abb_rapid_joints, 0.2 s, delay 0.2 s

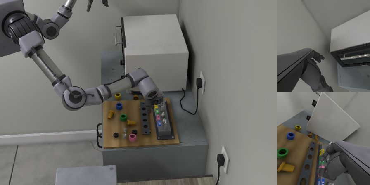R joints 12 46 83 71 -71 -48, 496 -497 95, 0 -1 -100, 77 64 0, 10, tips 15 29 124, 22 64 126, 5 43 74, -11 40 66, -27 37 59. L joints 44 -13 97 -14 -103 -2, 616 192 328, 0 0 -100, -100 0 0, 96, tips 15 12 123, 26 -105 124, 5 -106 125, -16 -106 122, -40 -102 103. Torso joints 697. Base. Camera -441 -1766 1354, 45 66 -59, 82 -57 0
T_ROB_R: MoveAbsJ [12.3,45.9,83.0,71.4,-71.2,-47.8], vmax, fine, tool0;
T_ROB_R: g_MoveTo 9.9;
T_ROB_R: Set_thumb [15.1,28.9,124.5];
T_ROB_R: Set_index [22.0,64.4,126.1];
T_ROB_R: Set_middle [5.0,43.3,73.8];
T_ROB_R: Set_ring [-11.3,40.4,65.7];
T_ROB_R: Set_little [-27.0,37.4,59.5];
T_ROB_L: MoveAbsJ [43.6,-13.4,96.7,-13.6,-103.1,-1.5], vmax, fine, tool0;
T_ROB_L: g_MoveTo 96.0;
T_ROB_L: Set_thumb [15.0,12.0,123.1];
T_ROB_L: Set_index [25.9,-105.4,124.4];
T_ROB_L: Set_middle [5.0,-106.2,125.3];
T_ROB_L: Set_ring [-16.1,-106.3,121.7];
T_ROB_L: Set_little [-39.7,-102.0,103.2];
Set_torso [696.7];
Set_base [0.0,0.0,0.0];

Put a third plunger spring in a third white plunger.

T_ROB_R: MoveAbsJ [-5.4,58.5,89.0,91.4,-64.0,-63.3], vmax, fine, tool0;
T_ROB_R: g_MoveTo 10.3;
T_ROB_R: Set_thumb [15.0,28.2,124.5];
T_ROB_R: Set_index [21.7,64.4,126.1];
T_ROB_R: Set_middle [5.0,43.4,73.9];
T_ROB_R: Set_ring [-11.5,40.2,64.9];
T_ROB_R: Set_little [-27.0,37.4,59.6];
T_ROB_L: MoveAbsJ [43.6,-13.4,96.7,-13.7,-103.1,-1.6], vmax, fine, tool0;
Set_base [-0.1,0.0,0.0];
